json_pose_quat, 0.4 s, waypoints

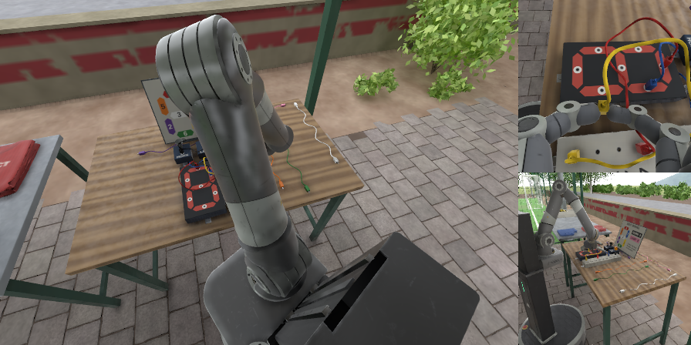R 425 -85 914, 36 58 -73, 87 -50 3, 7, tips 0 -18 158, 30 127 155, 0 13 160, -30 126 155. Base. Head -41 53. Camera -3 108 1560, 46 -39 -80, -65 -76 0
{"arm": {"position": [0.425, -0.085, 0.914], "rotation": [0.172, -0.802, -0.469, -0.326], "gripper": 0.007, "thumb": [0.000, -0.018, 0.158], "index": [0.030, 0.127, 0.155], "middle": [0.000, 0.013, 0.160], "ring": [-0.030, 0.126, 0.155]}, "base": [0.000, 0.000, 0.000], "head": [-0.707, 0.923]}

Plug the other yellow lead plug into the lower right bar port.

{"arm": {"position": [0.428, -0.078, 0.905], "rotation": [0.173, -0.802, -0.466, -0.332], "gripper": 0.000, "thumb": [0.000, 0.005, 0.141], "index": [0.030, 0.126, 0.155], "middle": [0.000, -0.024, 0.131]}}
